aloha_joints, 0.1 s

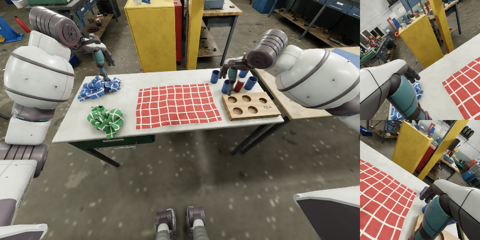R joints 66 62 -42 123 -132 81 -131, 657 -290 1027, 0 0 -100, 100 0 0, 107, tips 21 -6 153, 30 121 155, 6 122 154. L joints 64 40 -21 106 39 -94 26, 769 311 1069, 0 0 -100, -100 0 0, 107, tips 22 6 153, 30 -121 155, 6 -122 154. Torso joints 491. Base. Camera 178 -6 1444, 55 -5 -83, -9 -100 0
[1.110, 0.692, -0.363, 1.852, 0.680, -1.647, 0.457, 0.90, 0.022, 0.006, 0.153, 0.030, -0.121, 0.155, 0.006, -0.122, 0.154, 1.152, 1.083, -0.741, 2.155, -2.300, 1.416, -2.279, 0.90, 0.021, -0.006, 0.153, 0.030, 0.121, 0.155, 0.006, 0.122, 0.154, 0.491, 0.000, 0.000, 0.000]

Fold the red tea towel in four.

[1.123, 0.654, -0.397, 1.812, 0.642, -1.621, 0.460, 0.75, 0.022, -0.005, 0.153, 0.030, -0.111, 0.155, 0.006, -0.111, 0.154, 1.199, 1.002, -0.767, 2.061, -2.327, 1.424, -2.319, 0.75, 0.022, 0.005, 0.153, 0.030, 0.111, 0.155, 0.006, 0.111, 0.154, 0.491, 0.000, 0.000, 0.000]
